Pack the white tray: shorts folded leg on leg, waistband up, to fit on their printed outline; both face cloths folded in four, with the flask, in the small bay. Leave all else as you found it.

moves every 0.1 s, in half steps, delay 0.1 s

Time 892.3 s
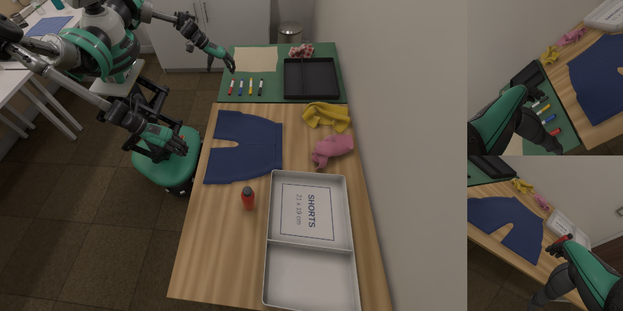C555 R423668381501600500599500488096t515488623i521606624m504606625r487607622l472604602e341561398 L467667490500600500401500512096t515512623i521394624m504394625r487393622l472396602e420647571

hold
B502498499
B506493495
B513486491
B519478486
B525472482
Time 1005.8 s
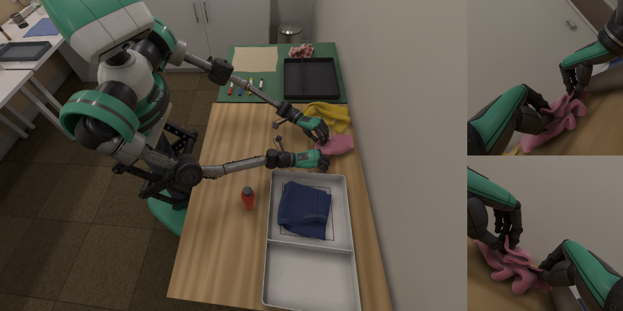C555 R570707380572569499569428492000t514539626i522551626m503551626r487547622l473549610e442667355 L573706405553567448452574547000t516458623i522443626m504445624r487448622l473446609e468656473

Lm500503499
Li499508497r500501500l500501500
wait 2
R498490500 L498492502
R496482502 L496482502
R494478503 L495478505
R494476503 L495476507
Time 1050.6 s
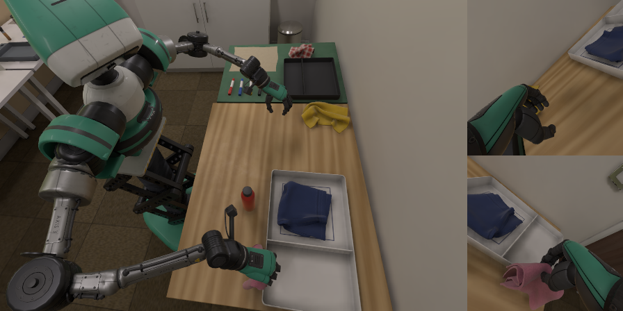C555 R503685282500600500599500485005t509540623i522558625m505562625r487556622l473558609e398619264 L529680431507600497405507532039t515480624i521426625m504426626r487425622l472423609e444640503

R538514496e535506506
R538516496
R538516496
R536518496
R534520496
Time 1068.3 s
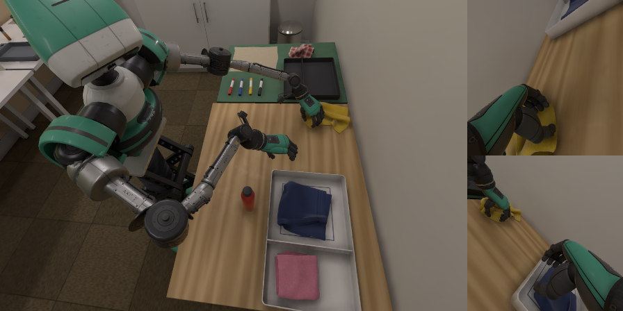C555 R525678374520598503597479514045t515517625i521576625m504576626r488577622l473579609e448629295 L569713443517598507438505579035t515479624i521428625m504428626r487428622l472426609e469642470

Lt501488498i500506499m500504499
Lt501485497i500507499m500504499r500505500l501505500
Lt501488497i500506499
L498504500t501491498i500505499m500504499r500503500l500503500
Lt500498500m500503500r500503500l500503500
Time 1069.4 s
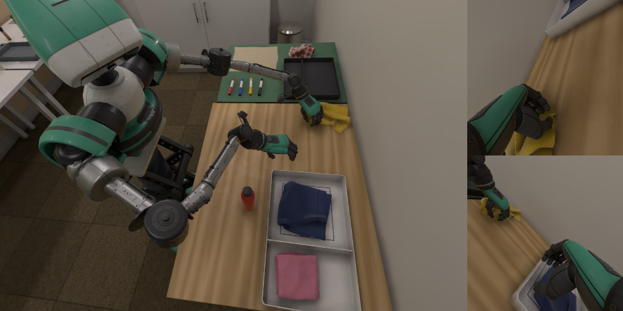C555 R525678374520598503597479514045t515517625i521576625m504576626r488577622l473579609e448629295 L569714443517598506438506579013t516465623i521438624m504436624r487439622l472437609e469642470

Lt500505501i500498501r500499500l500499500
Lr500495500l500495500
Lt499506502
L498508502t500503502i500500501m500502500r500499500l500499500
L497506504t500500501r500505500l500505500
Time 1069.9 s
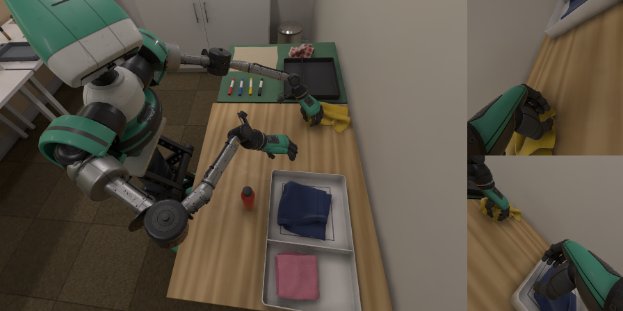C555 R525678374520598503597479514045t515517625i521576625m504576626r488577622l473579609e448629295 L569713443517598506438506579016t515467624i521437625m504436625r487436622l472434609e469642470

Lt501493498i500503499m500503499
Lt501488497i500507498m500505499r500505500l500505500
L498508502t501489497
Lt501491497i500506499m500503499
L496506502t501493497i500506498m500503499r500502499l500502500
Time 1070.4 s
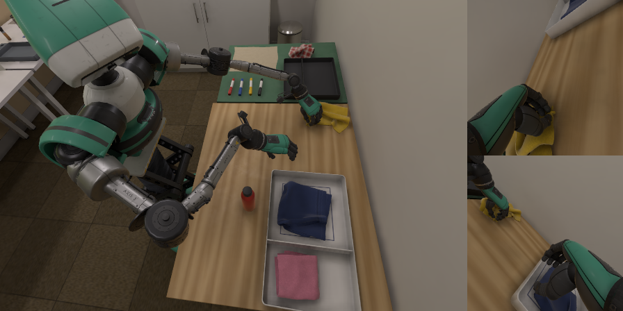C555 R525678374520598503597480514045t515517625i521576625m504576626r488577622l473579609e448629295 L569714443517598506438506579003t516459622i521441624m504441624r487442622l472441609e469642471

Lr500502499
hold
Lr500501500
L497508504i499506499
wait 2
L497508504t501493498m501502500r500501500l501501500
hold
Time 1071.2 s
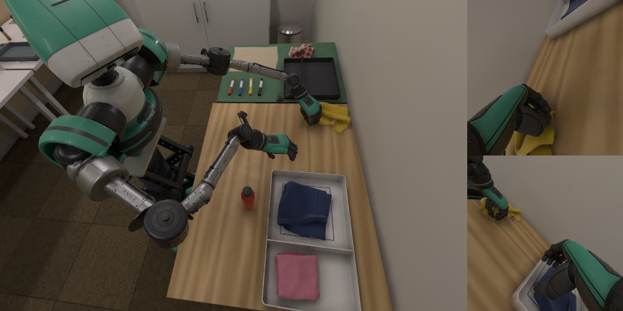C555 R525678374520598503597479514045t515517625i521576625m504576626r488577622l473579609e448629295 L568713443517598506438506579001t515458621i520441625m504443624r487444621l472442609e468643472

Li500507498
Lt501493498m500503499r500501500l500501500
Li500508498
Lt501492498r500501500l500501500
Lt501492497m500503499r500501500l500501500
Li500509497m500504499r500501500l500501500
Lt501491497r500501500l500501500
Lr500501500l500501500
L498508502
R500500500 L496504502502502500500m500504498r500501500l500501500
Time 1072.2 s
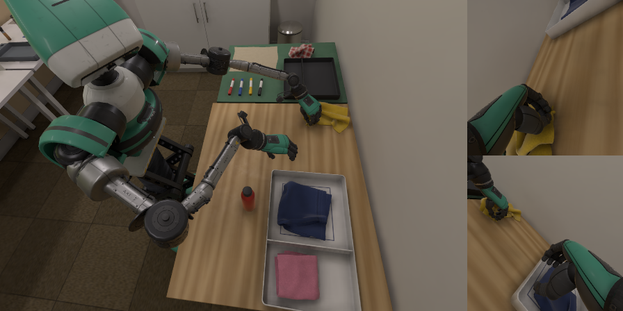C555 R525678374520598503597479514045t515517625i521576625m504576626r488577622l473579609e448629295 L568713444517598506438506578000t516457622i521441625m504444625r487447621l473445609e468642472

R498500500500498498500 L496500502502502502500i499510497
R496500498 L496494500
R494500499502498498500 L496486498
R494500499502498498500 L496478497t501490496r500501500l500501500
R494500499500498498500 L493472495
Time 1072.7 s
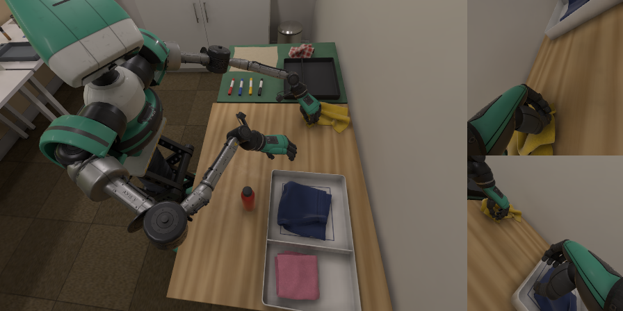C555 R524679374522597504596478516045t515517625i521576625m504576626r488577622l473579609e447629294 L568711444517598507439505579000t515457623i521442625m504444625r487448621l472446609e467641475

R492500499500498498500e497494494 L491466493
R492500499500498498500 L489460493498498502500
R492500499502498496500 L487456491496496502500
R492500499502498496500 L487454490494496503500
R492500497 L485450490494498503500
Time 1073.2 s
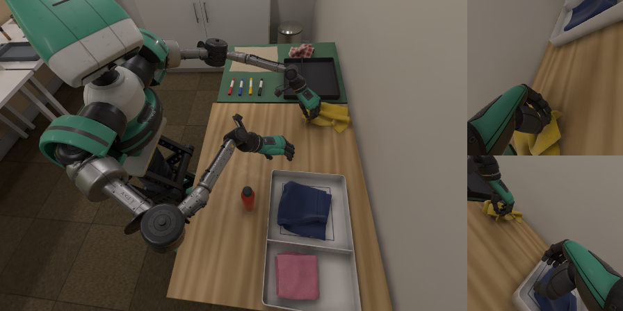C555 R522679374525597505595475517045t515517625i521576625m504576626r488577622l473579609e445629292 L565700441516599505437506578000t515457623i521442625m504444625r487449621l472447609e465637482

R492500497500498498500 L485448490494498503500
R492500497500496496500 L483450490494496503500
R490500499502496496500 L482452488494496503500e493474523
R490500499502498496500 L482450488496498502500
R492498497502498496500 L482450488496496502500
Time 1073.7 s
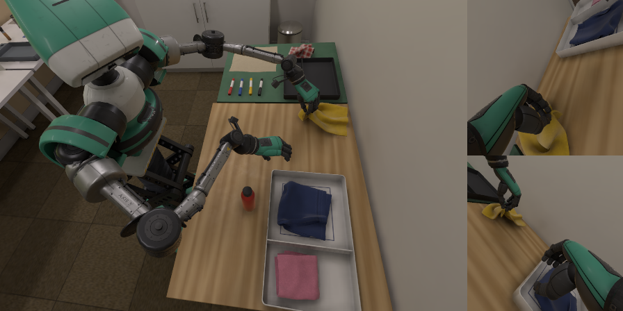C555 R520679374528596506594472519045t515517625i521576625m504576626r488577622l473579609e443629290 L560687438514599501435509576000t515457623i521442625m504444625r487449621l472447609e463631489

R490500497 L480452488494496503500
R490500497500496496500 L478450488492496503500
R490500499500496496500 L478448488494496503500
R490500497502496496500 L476446487494496501500
R490500497 L474446485494496501500
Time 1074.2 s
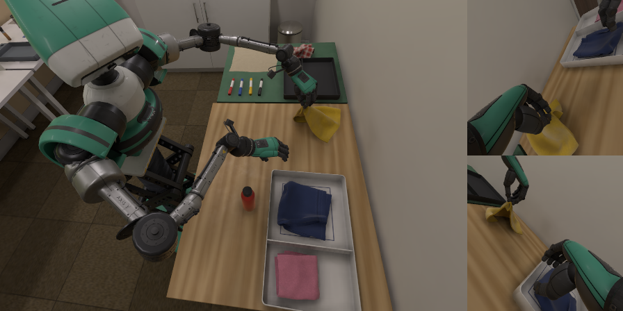C555 R518679373530595507593469522045t515517625i521576625m504576626r488577622l473579609e441630288 L556675435512599496432511573000t515457623i521442625m504444625r487449621l472447609e460628493

R490500497502498498500 L474448487494496501500
R492500499502498496500 L474448487494494501500
R492500499502496496500 L474448487494494501500
R490500497502496496500 L474448487494496501500
R490500497 L475450489494496501500
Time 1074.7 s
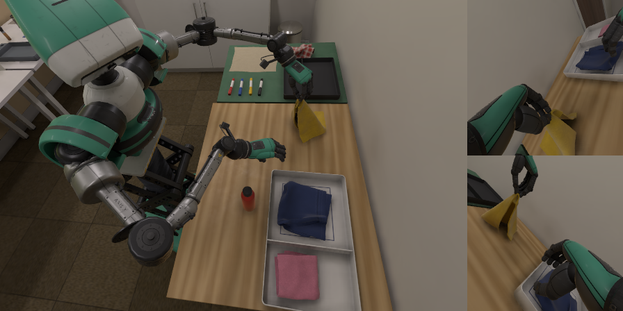C555 R515679372534594509591465524045t515517625i521576625m504576626r488577622l473579609e438631285 L548660431512599491429515568000t515457623i521442625m504444625r487449621l472447609e456623499

R490500497500498498500 L475452489496496500500
R492500497500498496500 L477452491498496500500e491478511
R492500497502498496500 L477452493498496500500
R492500499502496496500 L477452493498496498500
R492498499 L477454493500496498500
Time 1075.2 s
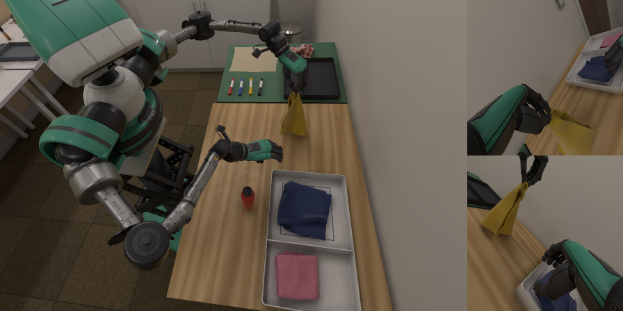C555 R513679372536593510589463525045t515517625i521576625m504576626r488577622l473579609e437632284 L542649429513598489426517565000t515457623i521442625m504444625r487449621l472447609e453619502

R492500499502498498500 L477452493500494498500
R492500499502498498500 L475452493m500505498
R492500499502498498500 L475452493498496500500
R492500499500498498500 L477454495500496500500
R494500499500498496500 L479456496500496498500
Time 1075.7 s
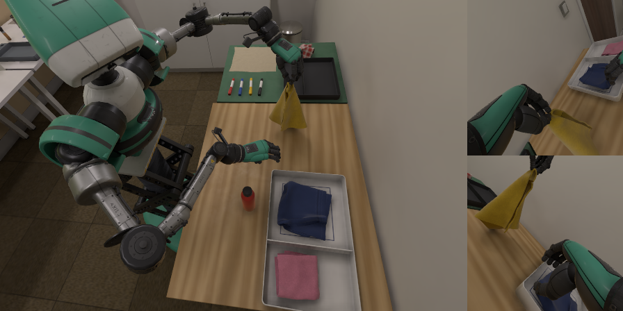C555 R511679372538592512587460527045t515517625i521576625m504576626r488577622l473579609e434632282 L535635427515598488424519562000t515457623i521443625m503444625r487449621l472447609e451616504

R494500497 L479460496500496498500
R494500497502498498500 L481464496
L483468494500498500500
R496498500 L487474495500498500500
L494484497
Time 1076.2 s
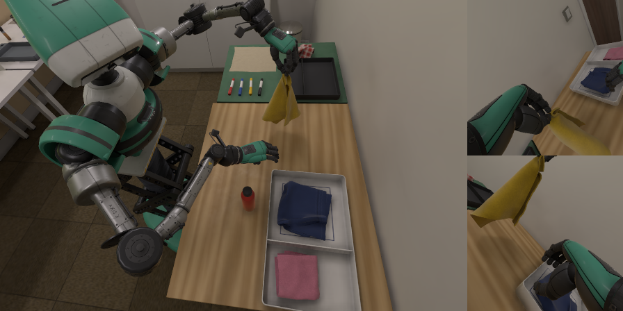C555 R510679371540591513586458528045t515517625i521576625m504576626r488577622l473579609e433633281 L531626426516598489422520560000t515457623i521443625m503444625r487449621l472447609e450614504

R498500500
L498498500
hold
hold
hold
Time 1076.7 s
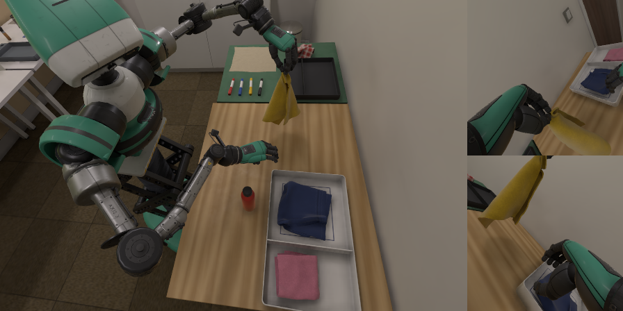C555 R510679371540591513586458528045t515517625i521576625m504576626r488577622l473579609e432633281 L531625426516598489422520559000t515457623i521443625m503444625r487449621l472447609e450613504

hold
hold
hold
hold
hold
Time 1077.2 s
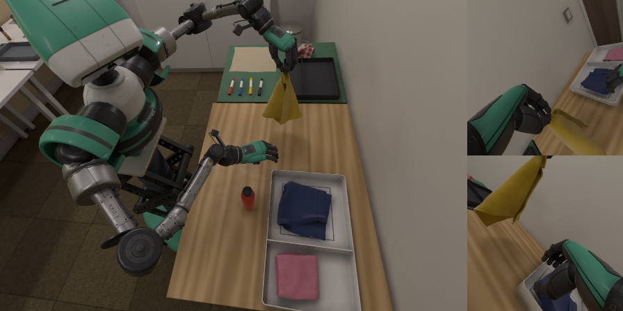C555 R510679371540591513586458528045t515517625i521576625m504576626r488577622l473579609e432633281 L531625426516598489422520559000t515457623i521443625m503444625r487449621l472447609e450613504

hold
hold
hold
hold
hold
